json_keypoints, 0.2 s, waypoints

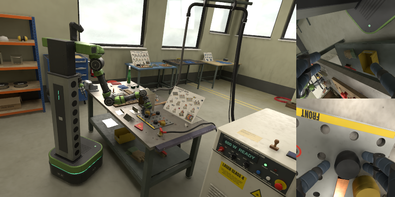R 274 -693 780, 1 1 -100, 20 98 2, 59, tips 0 -38 145, 12 38 147, -12 38 147. L 251 96 823, -31 -66 -69, 68 35 -64, 89, tips 0 54 145, 12 -53 147, -12 -53 147. Base. Camera -1273 -1316 1617, 86 35 -36, 41 -91 10
{"right": {"points": [272.4, -694.5, 899.5, 266.4, -731.4, 778.9, 281.8, -654.1, 780.2], "thumb": [0.0, -38.2, 144.9], "index": [11.5, 37.8, 146.7], "middle": [-11.5, 37.8, 146.8]}, "left": {"points": [288.5, 175.0, 905.1, 288.5, 115.4, 787.4, 214.0, 77.0, 857.8], "thumb": [0.0, 53.8, 144.9], "index": [11.5, -52.6, 146.6], "middle": [-11.5, -52.8, 146.5]}, "base": [0.0, 0.0, 0.000]}

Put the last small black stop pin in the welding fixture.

{"right": {"points": [272.5, -694.0, 924.4, 266.5, -731.1, 803.7, 281.9, -653.6, 805.1], "thumb": [0.0, -38.4, 145.0], "index": [11.5, 37.5, 145.9], "middle": [-11.5, 38.5, 146.0]}, "left": {"points": [288.6, 175.0, 905.0, 288.5, 115.3, 787.4, 214.1, 77.0, 857.8], "thumb": [0.0, 53.7, 145.0], "index": [11.5, -53.0, 146.7], "middle": [-11.5, -53.1, 146.6]}, "base": [0.0, -0.1, 0.000]}
